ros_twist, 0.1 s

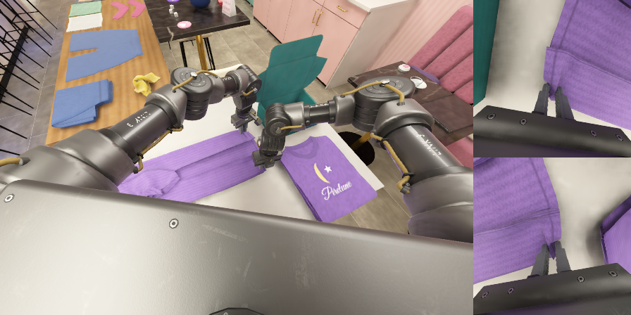R 425 -67 17, 0 0 -100, 41 -91 0, 14. L 612 47 17, 0 0 -100, -66 75 0, 14. Base. Head 8 62. Camera 112 9 663, 47 6 -88, 14 -99 0

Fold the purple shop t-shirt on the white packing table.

right_twist: {linear: {x: -0.005, y: 0.013, z: 0.001}, angular: {x: 0.00, y: 0.00, z: 0.00}}
right_gripper: {position: 0.007}
left_twist: {linear: {x: -0.012, y: 0.015, z: 0.000}, angular: {x: -0.02, y: -0.02, z: 0.00}}
left_gripper: {position: 0.007}
cmd_vel: {linear: {x: 0.000, y: 0.000}, angular: {z: 0.00}}
head: {pan: 0.00, tilt: 0.00}
